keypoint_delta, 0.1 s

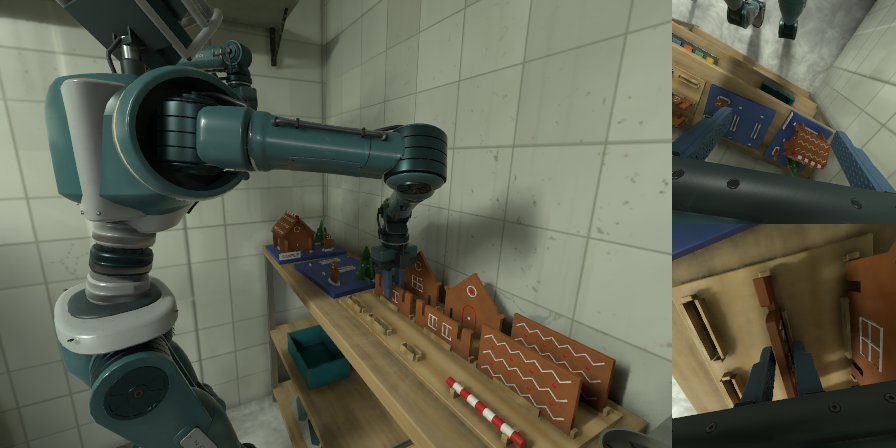R 145 335 717, 0 100 1, 90 -1 43, 21. L -267 -62 896, 0 100 0, -68 0 74, 110. Base. Camera 385, 0 22 98, 100 0 0

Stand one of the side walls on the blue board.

R500500500519499509481500491 L500500500 B500500500
